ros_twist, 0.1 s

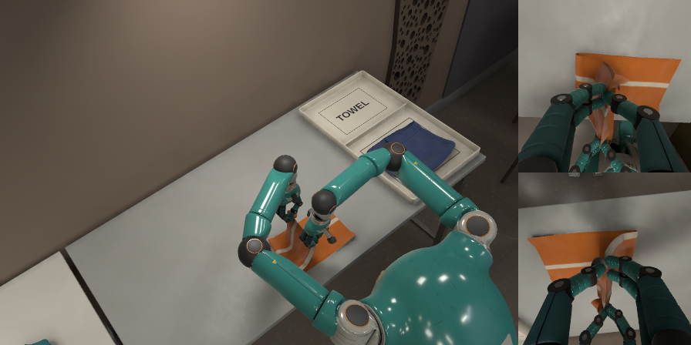R 419 90 940, 13 5 -99, -1 100 5, 0, tips 0 -7 143, 12 8 145, -12 10 146. L 543 89 935, -11 3 -99, 0 -100 -3, 0, tips 0 5 143, 12 -7 146, -12 -6 145. Base. Camera -257 657 2367, 55 -32 -77, -57 -82 -7

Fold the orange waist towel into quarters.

right_twist: {linear: {x: -0.008, y: -0.091, z: -0.009}, angular: {x: 0.00, y: 0.00, z: 0.00}}
right_gripper: {position: 0.000}
right_thumb: {thumb_x: 0.000, thumb_y: 0.000, thumb_z: 0.000}
right_index: {index_x: 0.000, index_y: 0.000, index_z: 0.000}
right_middle: {middle_x: 0.000, middle_y: 0.000, middle_z: 0.000}
left_twist: {linear: {x: 0.000, y: -0.089, z: -0.012}, angular: {x: 0.13, y: 0.00, z: 0.00}}
left_gripper: {position: 0.000}
left_thumb: {thumb_x: 0.000, thumb_y: 0.000, thumb_z: 0.000}
left_index: {index_x: 0.000, index_y: 0.000, index_z: 0.000}
left_middle: {middle_x: 0.000, middle_y: 0.000, middle_z: 0.000}
cmd_vel: {linear: {x: 0.000, y: 0.000}, angular: {z: 0.00}}
